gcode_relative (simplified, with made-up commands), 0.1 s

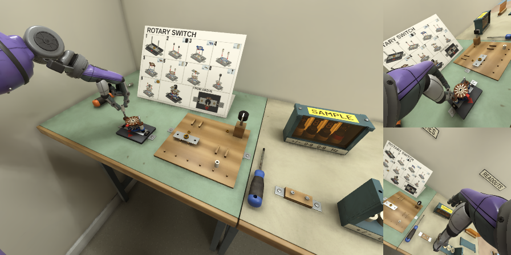R 415 -64 424, 0 0 -100, 100 0 0, 96, tips 15 -12 123, 21 106 124, 4 106 125, -13 107 122. L 481 426 98, -5 -17 -98, -90 43 -3, 0, tips 15 -37 124, 16 -59 125, 6 -45 62, -10 -43 56. Base. Head 25 42. Camera 180 35 395, 67 31 -67, 42 -91 0

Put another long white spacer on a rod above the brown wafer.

T2 G91 G1 X-0.1 Y0.0 Z-1.9 A0.0 B0.0 C0.0 S0.1
